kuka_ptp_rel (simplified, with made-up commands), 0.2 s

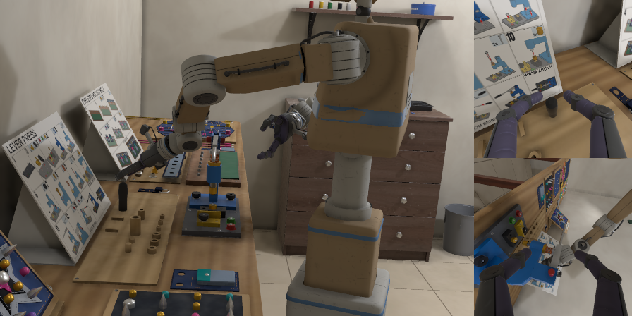R joints 38 48 -91 132 5 -13 30, 254 9 205, 26 94 -21, -10 24 97, 71, tips 0 -44 146, 0 44 147. L joints 81 23 -120 85 -15 -49 -143, 595 171 104, 81 -7 -58, -8 -100 0, 33, tips 0 25 146, 0 -24 147. Torso joints 599. Base. Camera -182 1578 562, 30 -92 -24, -95 -32 5

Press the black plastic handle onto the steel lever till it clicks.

R: GRIP(70.5)
L: PTP_REL {A1 -0.92, A2 -0.58, A3 -2.06, A4 -1.32, A5 3.20, A6 -0.17, A7 -1.07}
L: GRIP(33.3)
